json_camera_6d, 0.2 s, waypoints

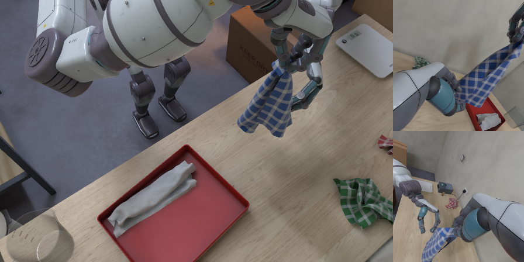R 189 -143 683, 1 50 87, 100 -1 0, 0, tips 20 48 153, 31 64 155, 6 58 153. L 224 -93 918, -76 64 10, -55 -72 41, 24, tips 22 -36 153, 30 -80 154, 6 -80 154. Base. Camera 1790, 0 -50 -87
{"right": {"position": [0.189, -0.143, 0.683], "rotation": [-0.012, -0.866, 0.500, 1.000, -0.013, 0.001], "gripper": 0.000, "thumb": [0.020, 0.048, 0.153], "index": [0.031, 0.064, 0.155], "middle": [0.006, 0.058, 0.153]}, "left": {"position": [0.224, -0.093, 0.918], "rotation": [-0.336, -0.261, -0.905, -0.553, -0.723, 0.414], "gripper": 0.024, "thumb": [0.022, -0.036, 0.153], "index": [0.030, -0.080, 0.154], "middle": [0.006, -0.080, 0.154]}, "base": [0.000, 0.000, 0.000]}

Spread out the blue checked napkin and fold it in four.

{"right": {"position": [0.189, -0.143, 0.683], "rotation": [-0.011, -0.868, 0.496, 1.000, -0.012, 0.001], "gripper": 0.000, "thumb": [0.025, 0.081, 0.138], "index": [0.028, 0.038, 0.143], "middle": [0.007, 0.050, 0.148]}, "left": {"position": [0.198, -0.073, 0.911], "rotation": [-0.334, -0.259, -0.906, -0.561, -0.718, 0.412], "gripper": 0.024, "thumb": [0.021, -0.036, 0.154], "index": [0.030, -0.080, 0.155], "middle": [0.006, -0.079, 0.155]}, "base": [0.000, 0.000, 0.000]}
